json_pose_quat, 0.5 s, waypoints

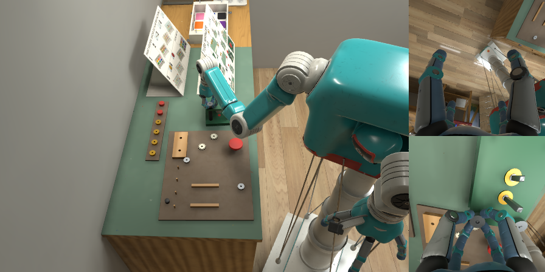R -115 -659 119, 0 0 -100, 9 100 0, 19, tips 0 -15 123, 17 0 123, 0 17 123, -16 0 123. L 418 -6 507, 0 0 -100, 0 -100 0, 126, tips 0 73 123, 73 0 123, 0 -73 123, -73 0 123. Base. Camera 782 -120 1165, -53 -35 -77, -48 87 -6
{"right": {"position": [-0.115, -0.659, 0.119], "rotation": [0.003, -0.046, -0.999, -0.002], "gripper": 0.019, "thumb": [0.000, -0.015, 0.123], "index": [0.017, 0.000, 0.123], "middle": [0.000, 0.017, 0.123], "ring": [-0.016, 0.000, 0.123]}, "left": {"position": [0.418, -0.006, 0.507], "rotation": [0.000, 1.000, 0.000, 0.000], "gripper": 0.126, "thumb": [0.000, 0.073, 0.123], "index": [0.073, 0.000, 0.123], "middle": [0.000, -0.073, 0.123], "ring": [-0.073, 0.000, 0.123]}, "base": [0.000, 0.000, 0.000]}

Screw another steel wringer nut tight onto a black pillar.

{"right": {"position": [-0.115, -0.660, 0.120], "rotation": [0.004, -0.183, -0.983, 0.002], "gripper": 0.004, "thumb": [0.000, 0.002, 0.113], "index": [-0.007, 0.000, 0.109], "middle": [0.002, -0.008, 0.109], "ring": [0.007, 0.000, 0.108]}, "left": {"position": [0.418, -0.007, 0.507]}}
